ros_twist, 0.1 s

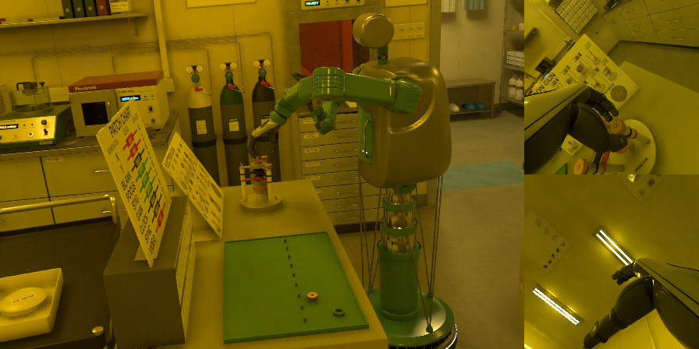R 377 -251 347, 93 0 36, -36 0 93, 96, tips 15 -12 123, 21 106 124, 4 106 125. L 520 86 172, 0 0 -100, -100 8 0, 35, tips 15 -22 125, 24 -72 125, 6 -72 125. Base. Camera 594 1918 702, -3 -95 -31, -100 6 -8

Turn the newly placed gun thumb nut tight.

right_twist: {linear: {x: 0.000, y: 0.000, z: 0.000}, angular: {x: 0.00, y: 0.00, z: 0.00}}
right_gripper: {position: 0.096}
right_thumb: {thumb_x: 0.000, thumb_y: 0.000, thumb_z: 0.000}
right_index: {index_x: 0.000, index_y: 0.000, index_z: 0.000}
right_middle: {middle_x: 0.000, middle_y: 0.000, middle_z: 0.000}
left_twist: {linear: {x: 0.072, y: 0.039, z: -0.001}, angular: {x: 0.00, y: 0.00, z: 0.00}}
left_gripper: {position: 0.035}
left_thumb: {thumb_x: 0.000, thumb_y: 0.000, thumb_z: 0.000}
left_index: {index_x: 0.000, index_y: 0.000, index_z: 0.000}
left_middle: {middle_x: 0.000, middle_y: 0.000, middle_z: 0.000}
cmd_vel: {linear: {x: 0.000, y: 0.000}, angular: {z: 0.00}}
